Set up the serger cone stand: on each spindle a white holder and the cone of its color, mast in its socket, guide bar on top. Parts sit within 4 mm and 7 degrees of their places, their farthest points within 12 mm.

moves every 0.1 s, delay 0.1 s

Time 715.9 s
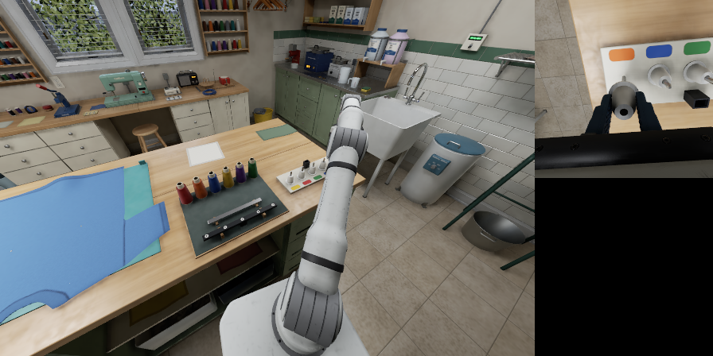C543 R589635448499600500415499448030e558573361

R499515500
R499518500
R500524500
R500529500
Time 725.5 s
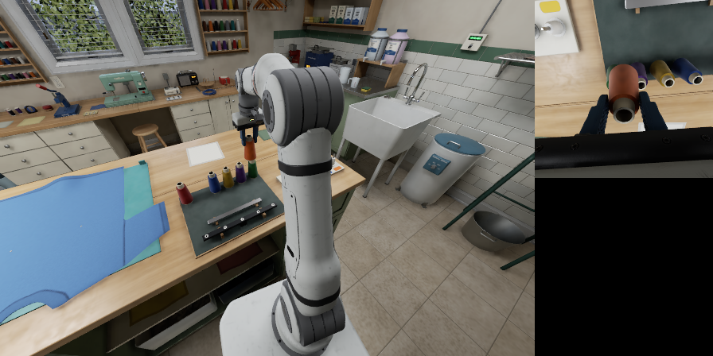C543 R486602411493599508414499449039e515529317

R552505518
R552505517
R553506517
R552505518
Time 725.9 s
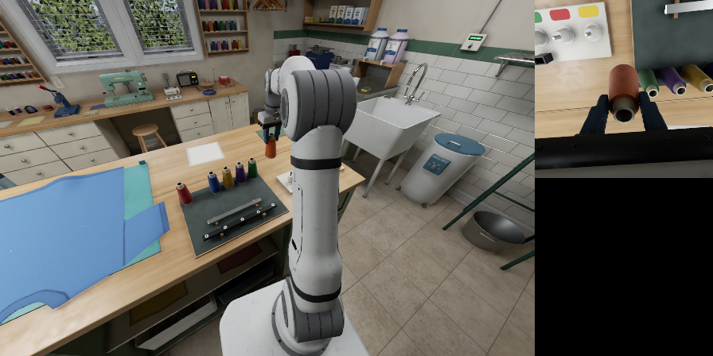C543 R508605419493599508414499449039e521531322

R552505518
R552506518
R552506518
R552505518
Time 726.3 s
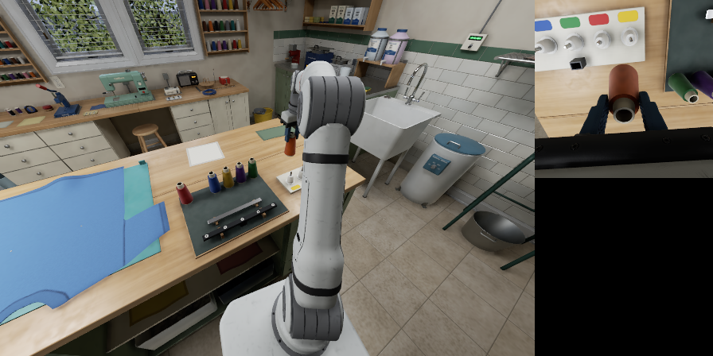C543 R530607427493599508414499449039e529534329

R552505517
R552506517
R552506518
R552506518
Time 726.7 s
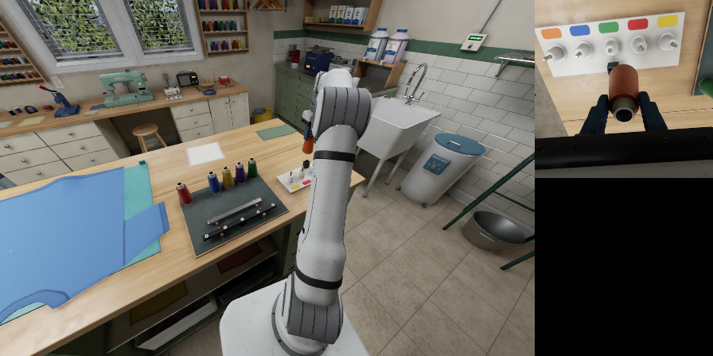C543 R552610435493599508414499449039e537541338

R552506518
R552506518
R551507517
R549509516
